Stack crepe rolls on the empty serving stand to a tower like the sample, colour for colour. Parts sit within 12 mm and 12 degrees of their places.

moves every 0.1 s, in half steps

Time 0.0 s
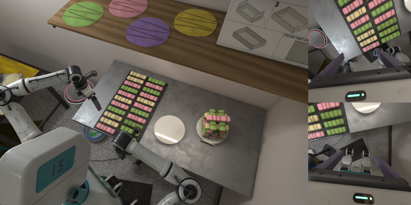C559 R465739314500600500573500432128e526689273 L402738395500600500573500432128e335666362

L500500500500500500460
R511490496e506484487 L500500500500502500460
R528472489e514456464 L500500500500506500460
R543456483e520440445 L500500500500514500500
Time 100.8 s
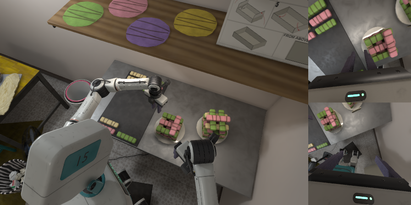C559 R528693289500600500560500420128e529653219 L494754392500600500572500430036e423704397

L420506565500538500500e420504523
L421510566501538502500e423506516
L423518565501538502500e423502512
L422524564501538502500e427506507
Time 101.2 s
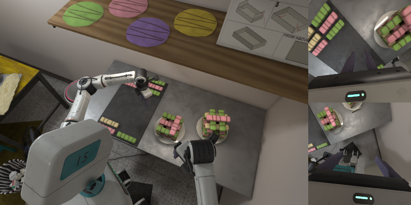C559 R528693289500600500560500420128e529653219 L477757406500600500549500413036e405705401

L422526564501536502500e427510502
L423528563500538500500e432506499
L425530562500538500500e434506495
L423530563500538500500e440500494
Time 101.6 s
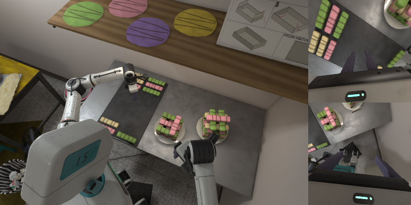C559 R527693289500600500560500420128e529653219 L459764420501600500522500402036e389707401

L424530564501538502500
L426530563501538502500
L427530561500538500500
L429528560500536500500
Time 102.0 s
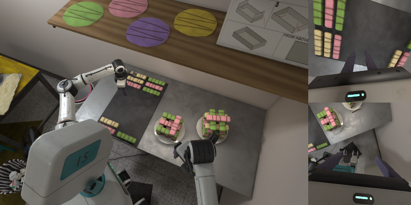C559 R528693289500600500560500420128e529653219 L445769432500600500497500400036e378707398

L437524550501532502500
L450518542503526501500
L463514532502516499500
L475510520500510500500
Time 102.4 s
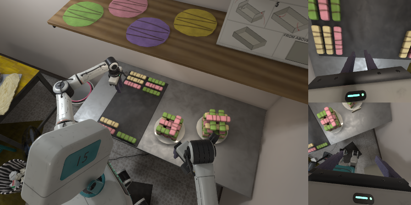C559 R527693289500600500560500420128e529653219 L432774442500600500477500403036e373707397

L487504510
hold
hold
L502500499
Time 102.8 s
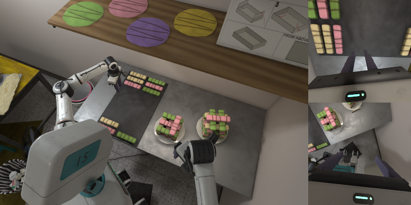C559 R528693289500600500560500420128e529653219 L431774443500600500476500403036e372707397

hold
B509500494
B524500483
B539499472
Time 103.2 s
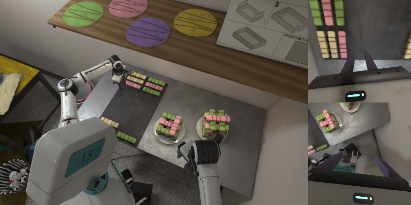C559 R533692290500600500557500418128e532653219 L442774447500600500472500404036e379707401

L508504502 B549498465
R504502499 B553498462
R500500497 B551498463
B542499469
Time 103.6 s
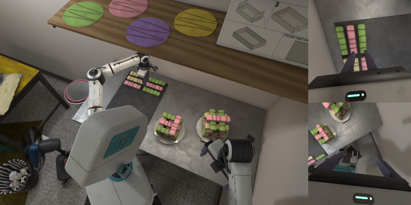C559 R555693290500600500548500412128e544653220 L483775456500600500462500408036e413707417

B529499478
L494498500 B513500490
R494498500
L494498500
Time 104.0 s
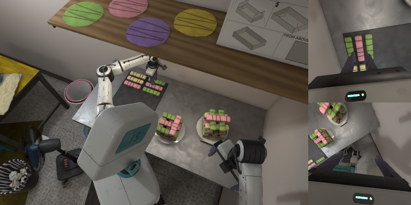C559 R559693289500600500545500411128e549653220 L491774457500600500459500409036e426707422

hold
hold
hold
hold
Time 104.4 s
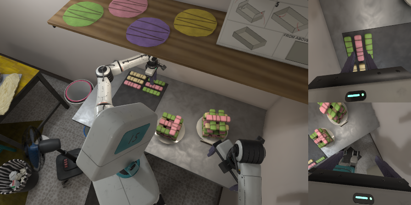C559 R559693289500600500545500411128e548653220 L491774457500600500459500409036e425707422

L500508500
L503516500
L503518500
L501518502
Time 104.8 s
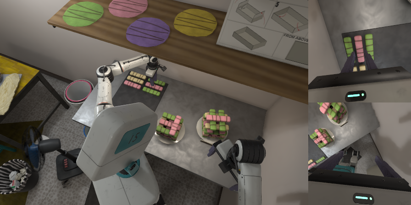C559 R559693289500600500545500411128e548653220 L492777457500600500459500409036e425708422

L500518500
L500518500
L500512500
hold
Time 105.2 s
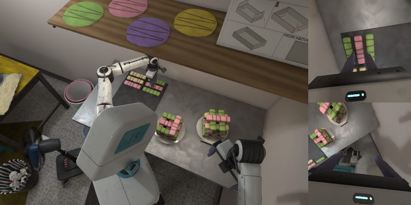C559 R559693289500600500545500411128e549653220 L492781457500600500459500409036e426709422

hold
L500518500
L500536500500502500500
L500538500
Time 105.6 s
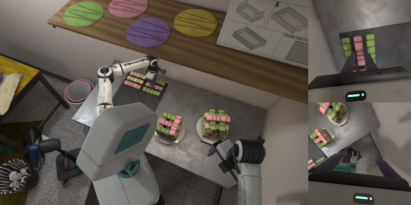C559 R559693289500600500545500411128e549653220 L492786457500600500458500409036e426710422

L500530500502500499495
L499522498
L500516500500500500500
L500508500
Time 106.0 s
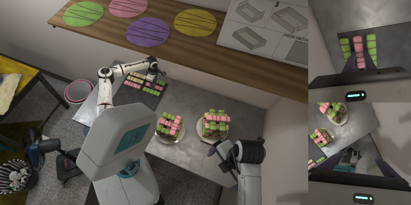C559 R559693289500600500545500411128e549653220 L492789457500600500458500409032e426711422

hold
hold
hold
hold
hold
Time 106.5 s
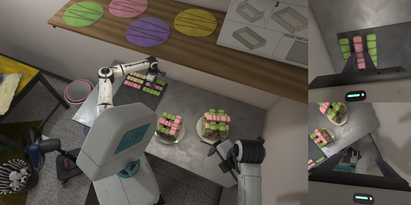C559 R559693289500600500545500411128e549653220 L492790457500600500458500409031e426711422

hold
hold
L500476500
L502450496
L506432473500492500500
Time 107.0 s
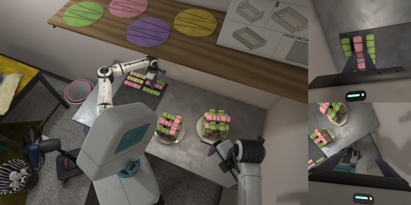C559 R559693289500600500545500411128e548653220 L492783456500600500459500409031e426710422

L511430445500482500500
L515434426500468500500
L517442413500454500500
L519446406497446500500
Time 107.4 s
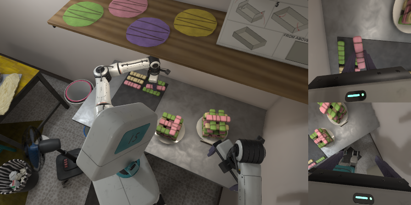C559 R559693289500600500545500411128e549653220 L495771442500600501481501402031e422707422

L519450403497446500500
L519450403498446501500
L521454402498446501500e524490506
L521462399497446500500e531490505
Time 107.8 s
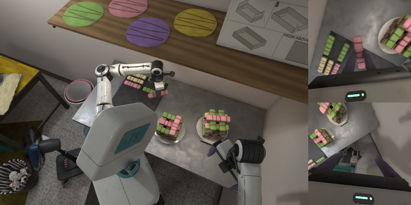C559 R559693289500600500545500411128e548653220 L500759418500600501527501404031e425705422

L521472397497446500500e541498504
L521484394497446500500e546500505
L523494392497446500500e554498504
L521498397498446501500
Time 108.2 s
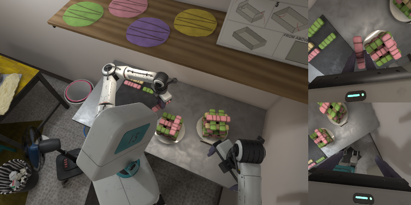C559 R559693289500600500545500411128e548653220 L504756395500600501563500423031e435705423

L521502402498446501500
L517504416497446500500
L514506432499448498500
L510508451499460498500
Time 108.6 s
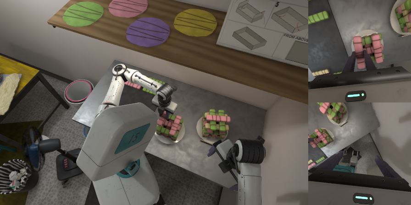C559 R559693289500600500545500411128e548653220 L508756379500600501586500449031e449705422

L506510468497476500500
L502514485497488500500
L500516497
L500510500
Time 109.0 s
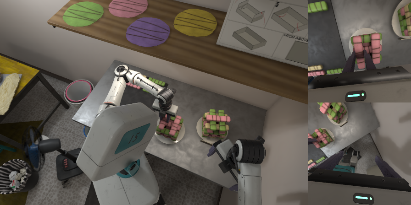C559 R559693289500600500545500411128e548653220 L509760375500600500592500460031e452707422

hold
L500500500
hold
L500502500
L500518500
L500532500
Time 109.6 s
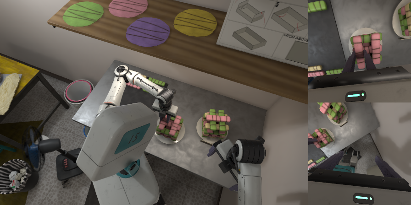C559 R559693289500600500545500411128e548653220 L509760375500600500591500460031e451708422

L500526500
L500514500500500500505
L500506500
hold
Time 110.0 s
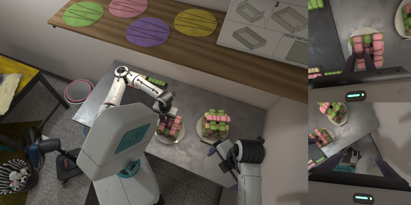C559 R559693289500600500545500411128e548653220 L509766375500600500591500460031e451709422

hold
hold
hold
L500496500
L500474500
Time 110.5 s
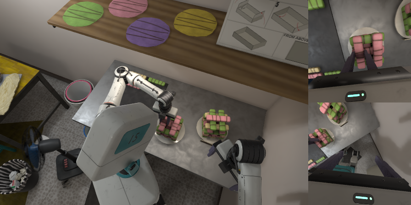C559 R559693289500600500545500411128e548653220 L509766375500600500591500460036e451709422

L497452505
L484450530500504500500
L469460562500510500500
L456476584500518500500
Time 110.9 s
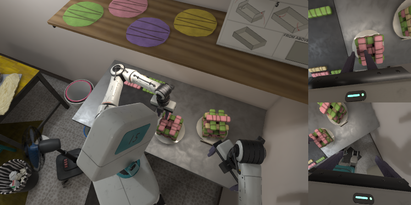C559 R559693289500600500545500411128e548653220 L505755382500600500590500456036e444705423

L451490593501526502500
L448500596501536502500
L448506596500544500500
L451512596502548499500
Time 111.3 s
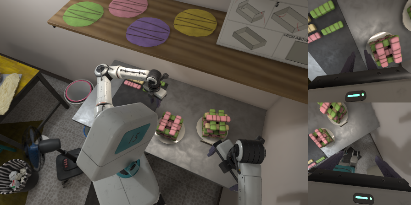C559 R559693289500600500545500411128e548653220 L494755402500600499576499435036e423704422

L451518596503548500500
L451524593501548502500
L451530593501548502500
L451532593503548500500
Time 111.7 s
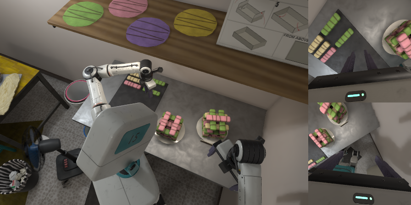C559 R559693289500600500545500411128e548653220 L483760423500600499547499412036e409703418

L453530592502548499500
L453530592502550499500
L453532592503550500500
L453532592503548500500
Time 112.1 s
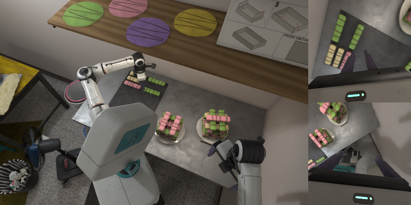C559 R559693289500600500545500411128e548653220 L473766441500600499517499401036e402701415

L453532592503548500500
L453530589503548500500
L458528582500548500500
L466528570500540500500
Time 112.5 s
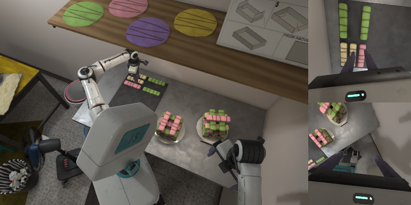C559 R559693289500600500545500411128e548653220 L462773461500600499481499402036e404702416

L473524558503532500500
L483520539503522500500
L489518523503512500500
L495518512503506500500
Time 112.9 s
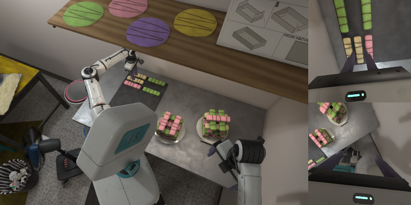C559 R559693289500600500545500411128e548653220 L456778473500600500460500408036e407703417

L500518503
L502512499500500500500
hold
hold
